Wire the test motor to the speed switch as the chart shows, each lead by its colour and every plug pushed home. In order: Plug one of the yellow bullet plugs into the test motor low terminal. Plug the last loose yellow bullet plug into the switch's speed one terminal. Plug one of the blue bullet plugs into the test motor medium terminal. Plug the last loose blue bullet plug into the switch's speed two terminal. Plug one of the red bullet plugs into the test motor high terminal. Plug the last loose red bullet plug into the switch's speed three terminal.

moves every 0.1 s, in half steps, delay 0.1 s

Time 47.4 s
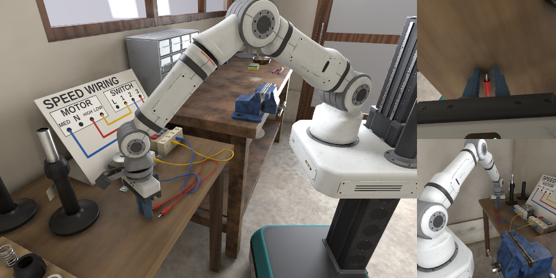C529 R456629373500600500431500572021e523511401

hold
R507500505500502500497
R515500512
R520500520500502500507
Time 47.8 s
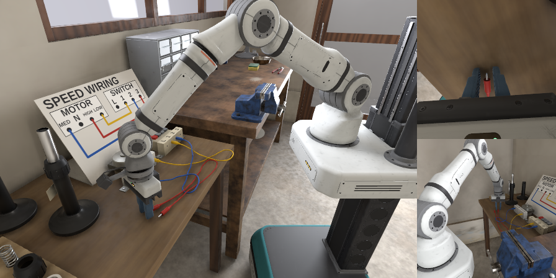C529 R457630373500600500431500573020e523511401

R524500523500504500500
R519502518
R511504510500502500500
hold
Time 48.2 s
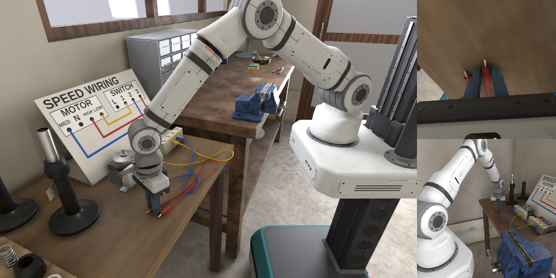C529 R461630377500600500433500574018e525507403

hold
R502502501500500500482
hold
hold
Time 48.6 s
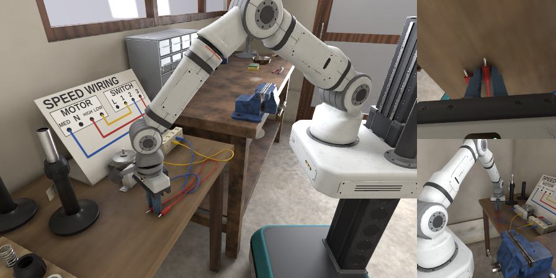C529 R462630378500600499433500575012e525507403

hold
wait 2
R503488503502502501500
R506468506502506501500
R511442510500520500500
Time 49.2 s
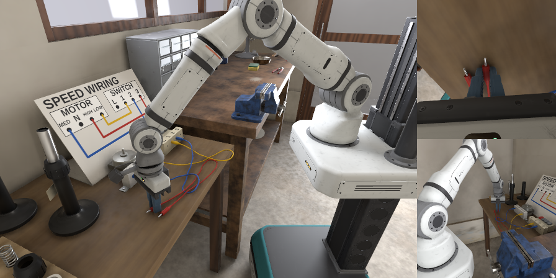C529 R462629378500600500434500575010e525506403

R515424516498534499500
R514414526499546497500
R505416538501552498500
R496434560500554500500
